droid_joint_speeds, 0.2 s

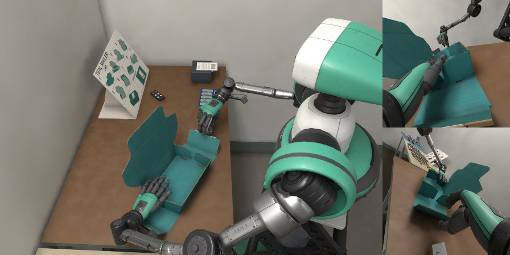R joints 5 40 -6 96 101 -69 -76, 425 -202 79, 12 43 -89, 25 86 45, 42, tips 15 20 124, 23 77 126, 7 77 125, -10 40 65, -21 39 59. L joints 47 36 -59 47 132 -79 -101, 465 174 7, -16 -50 -85, -7 87 -49, 28, tips 55 -104 74, 26 -141 101, 4 -153 102, -17 -146 96, -41 -125 81. Torso joints 317. Base. Camera 107 677 1028, 29 -65 -71, -92 -39 -2

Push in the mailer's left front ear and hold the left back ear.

[0.04, -0.14, -0.14, -0.13, -0.09, 0.06, -0.11, 0.62, 0.000, 0.006, -0.003, 0.000, -0.007, -0.002, 0.000, 0.000, 0.000, 0.000, -0.001, 0.007, 0.000, 0.000, 0.000, 0.00, 0.00, 0.00, -0.01, 0.00, 0.00, 0.00, 0.71, 0.000, 0.000, 0.000, 0.000, 0.000, 0.000, 0.000, 0.000, 0.000, -0.001, 0.005, 0.007, 0.000, 0.001, 0.006, 0.000, 0.000, 0.000, 0.00]
